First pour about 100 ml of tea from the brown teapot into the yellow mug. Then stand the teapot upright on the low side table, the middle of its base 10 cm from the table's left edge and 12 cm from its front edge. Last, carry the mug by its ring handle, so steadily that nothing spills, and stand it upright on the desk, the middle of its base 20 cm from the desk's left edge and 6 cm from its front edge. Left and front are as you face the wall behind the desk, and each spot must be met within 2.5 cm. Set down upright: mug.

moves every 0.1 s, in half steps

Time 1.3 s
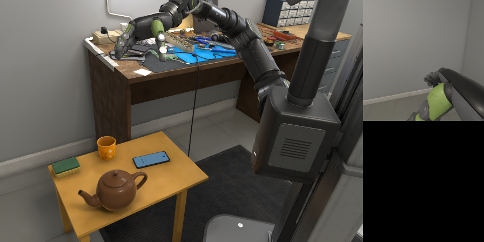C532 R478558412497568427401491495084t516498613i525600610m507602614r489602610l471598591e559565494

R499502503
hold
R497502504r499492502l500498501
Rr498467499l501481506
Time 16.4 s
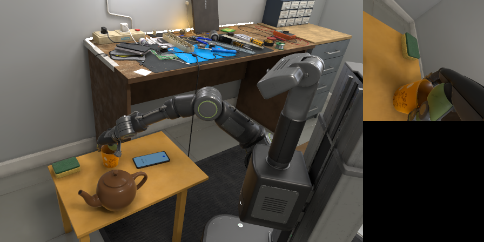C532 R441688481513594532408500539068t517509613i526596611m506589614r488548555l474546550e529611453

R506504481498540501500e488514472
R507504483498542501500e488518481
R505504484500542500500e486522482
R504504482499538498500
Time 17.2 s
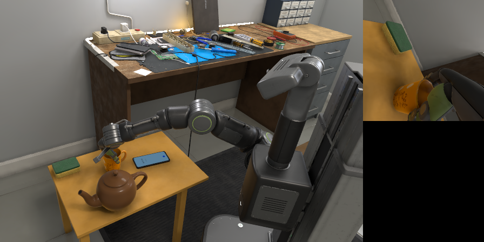C532 R444688475525594522436500577068t517508613i526596611m505589614r488548555l474546550e524619445

R500504496500514500500t503542490m501481498
R501504497
hold
hold
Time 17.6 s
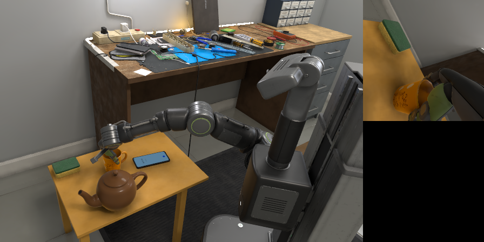C532 R444688474526594521439499579068t516509613i526596611m506590614r488548555l474546550e523621444

R498504501
hold
hold
Rt503538492i498490502m501483498
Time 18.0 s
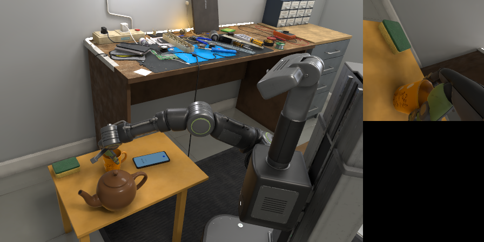C532 R444688474526594521439500579068t516509613i526596611m506590614r488548555l474546550e523621444

Rt501518499i499496501m501492500
Rt500499500i500501500m500500501
Rm500501500
Rt500499500i500502499m500502500
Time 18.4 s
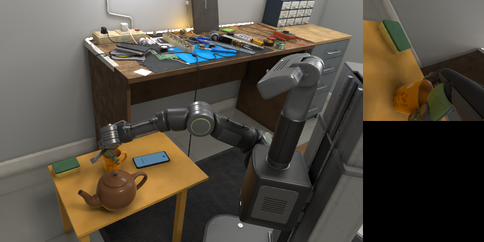C532 R444688474526594521439500579072t515506613i526597611m506591615r488548555l474546550e523621444

Rt500499500i500502500m500502500
Rt500497500i500504499m500504500
Rt501490499i500504498m500509499r500500501l500499503
Rm501509499r500499505
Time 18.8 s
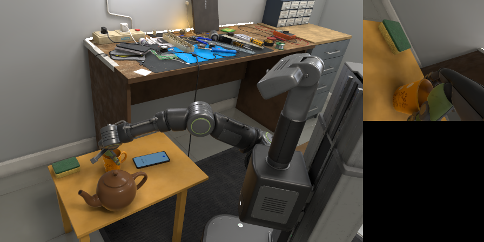C532 R444688474526594521439500579083t516500613i526600610m506598614r488548556l474545552e523621444

Rt501495500i500501500m501506500r500499504l500499505
Rl500499502
Rr500499503l500500501
Rt500501500l500500501
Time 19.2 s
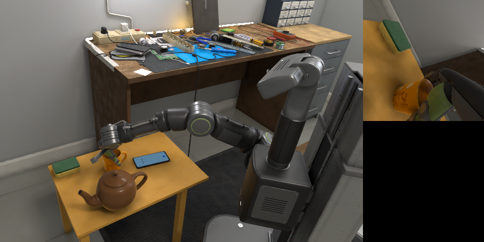C532 R444688474526594521439500579084t516497613i526601609m507602615r488546561l474544555e523621444

Rt500501500i499500500r500500503l500500503
Rr500500502
Ri500499500
Rr500500501
hold
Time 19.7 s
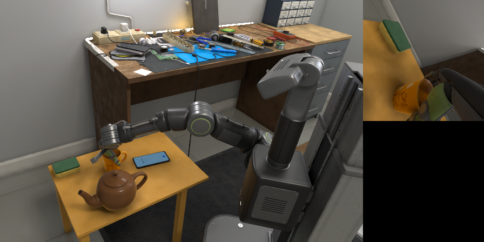C532 R444688474526594521439500579084t516498613i526600610m507602615r488546563l474544558e523621444

hold
R500494500e500490500
R500480500e500474500
R499462503e500458500
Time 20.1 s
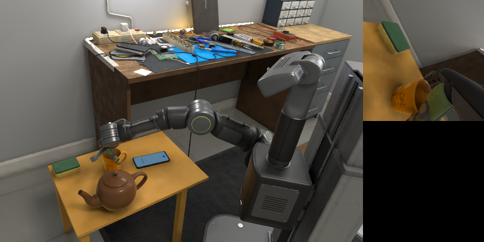C532 R444685474526594521439500579084t516498613i526600609m507602615r488546564l474544558e523619444

R499450503e502450499
R499448503e502450499
R498456501e502454499
R498462501e499456498
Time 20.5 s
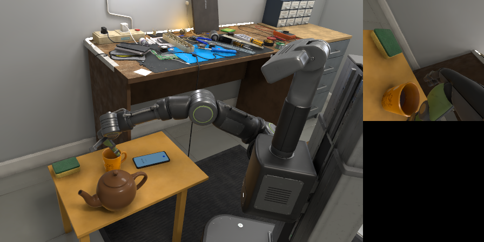C532 R444676474526594521439500579084t516498613i526600609m507602615r488546564l474544558e523610444

R498462501e499456498
R498458501e502454499
R498458501e500454500
R499460503e500454500
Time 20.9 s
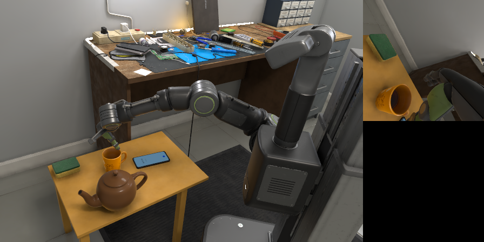C532 R444667474526594521439499579084t516498613i526600609m507602615r488546564l474544558e523602444

R501462502e499454498
R501462502e501456497
R498464501e499460498
R498474501e497464499
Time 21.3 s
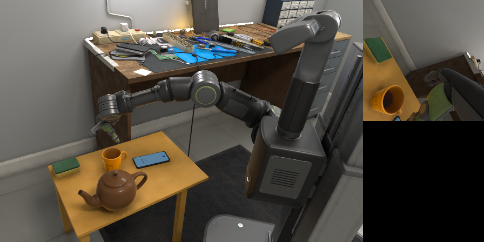C532 R444659474526594521439499579084t516498613i526600609m507602615r488546564l474544558e523594444

Re497476499
hold
hold
hold
hold
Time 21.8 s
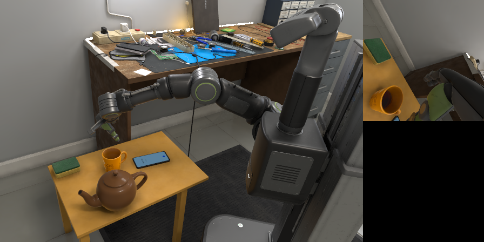C532 R444658474526594521439499579084t516498613i526600609m507602615r488546564l474544558e523591444

hold
R506506499494506501500
R514508497486512503500
R522510495476520506500
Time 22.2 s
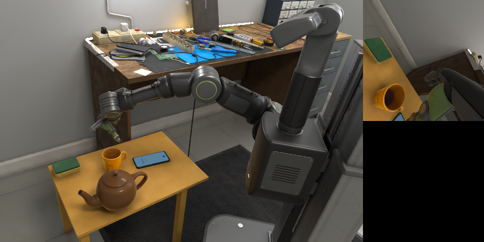C532 R446659473526596514443503582084t516498613i526600609m507602615r488546564l474544558e523590445

R526512493471524509500
R530514493469528509500
R532514492467528510500
R532514492467528510500
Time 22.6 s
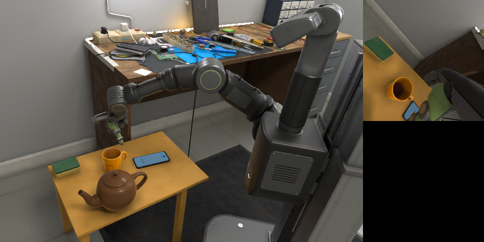C532 R451661471520597490458518589084t516498613i526600609m507602615r488546564l474544558e527584450

R532516492467528510500
R531516491469528509500
R532516492466528509500
R532516492466528509500
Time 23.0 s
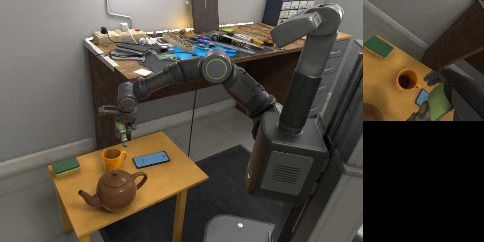C532 R457664469510594466473535590084t516498613i526600609m507602615r488546564l474544558e531579456

R534518491466528509500
R533518490469528509500
R534518491469528509500
R532516492469528509500
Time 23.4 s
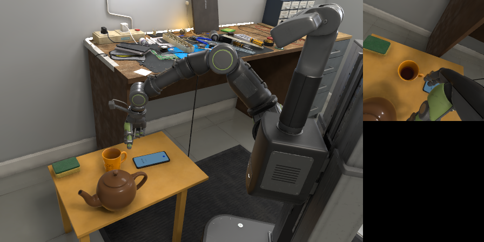C532 R463666466495585447486552584084t516498613i526600609m507602615r488546564l474544558e537575463

R534518491467528510500e538486550
R533518490467528510500
R535518489466528509500
R533520490466528509500
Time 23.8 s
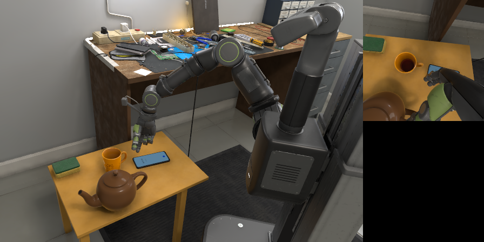C532 R470668463479571432497569573084t516498613i526600609m507602615r488546564l474544558e544574472

R533520490467528510500
R533518490469526509500
R535518489469528509500
R535518489469528509500
